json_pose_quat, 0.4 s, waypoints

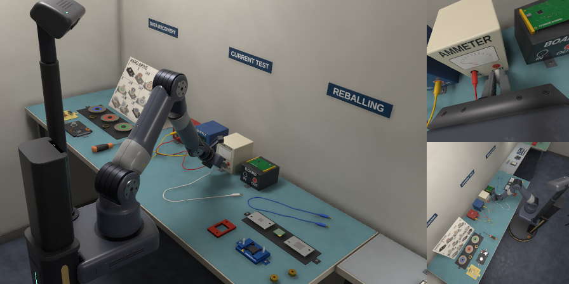R 635 125 52, 77 3 -64, 4 -100 0, 10. Base. Camera -516 -1078 1018, 59 66 -46, 76 -64 6
{"arm": {"position": [0.635, 0.125, 0.052], "rotation": [0.009, -0.906, -0.015, -0.424], "gripper": 0.010}, "base": [0.000, 0.000, 0.000]}

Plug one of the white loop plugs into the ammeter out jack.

{"arm": {"position": [0.640, 0.125, 0.053], "rotation": [0.008, -0.904, -0.014, -0.427], "gripper": 0.000}}
